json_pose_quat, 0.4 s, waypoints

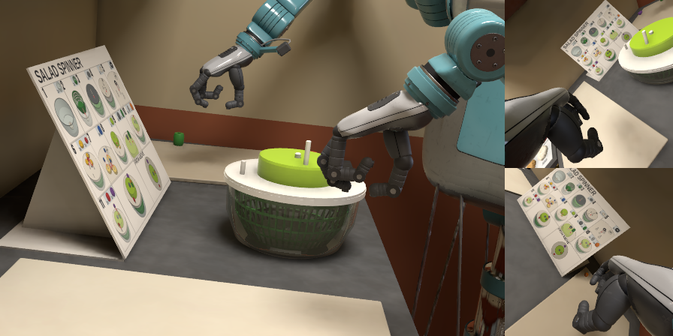R 294 -563 150, 1 -1 -100, 91 -42 1, 22, tips 17 21 107, 17 73 108, 6 44 74. L 571 47 175, 0 0 -100, -57 82 0, 10, tips 18 -29 107, 18 -65 108, 7 -44 74. Base. Camera 1218 541 402, -67 -70 -25, -74 66 11
{"right": {"position": [0.294, -0.563, 0.150], "rotation": [0.007, 0.842, 0.540, 0.001], "gripper": 0.022, "thumb": [0.017, 0.021, 0.107], "index": [0.017, 0.073, 0.108], "middle": [0.006, 0.044, 0.074]}, "left": {"position": [0.571, 0.047, 0.175], "rotation": [0.001, -0.298, 0.954, -0.001], "gripper": 0.010, "thumb": [0.018, -0.029, 0.107], "index": [0.018, -0.065, 0.108], "middle": [0.007, -0.044, 0.074]}, "base": [0.000, 0.000, 0.000]}

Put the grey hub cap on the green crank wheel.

{"right": {"position": [0.149, -0.595, 0.120], "rotation": [0.003, 0.852, 0.523, 0.000], "index": [0.016, 0.072, 0.107]}, "left": {"thumb": [0.018, -0.030, 0.107]}, "base": [0.000, 0.000, 0.001]}
